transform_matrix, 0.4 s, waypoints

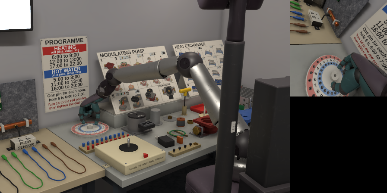R 611 407 40, 0 -1 -100, 53 85 -1, 27, tips 15 18 125, 15 76 125, 7 44 74, -10 40 66, -22 39 60. Base. Camera -823 703 585, 89 -35 -28, -36 -93 1
matrix: -0.848 0.530 0.001 0.611 0.530 0.848 -0.007 0.407 -0.004 -0.005 -1.000 0.040; gripper: 0.027; thumb: 0.015 0.018 0.125; index: 0.015 0.076 0.125; middle: 0.007 0.044 0.074; ring: -0.010 0.040 0.066; little: -0.022 0.039 0.060
base: 0.000 0.000 0.000

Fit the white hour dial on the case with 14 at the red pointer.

matrix: -0.848 0.530 0.002 0.611 0.530 0.848 -0.007 0.406 -0.005 -0.005 -1.000 0.027; thumb: 0.014 0.018 0.124; index: 0.015 0.075 0.126; little: -0.021 0.039 0.060
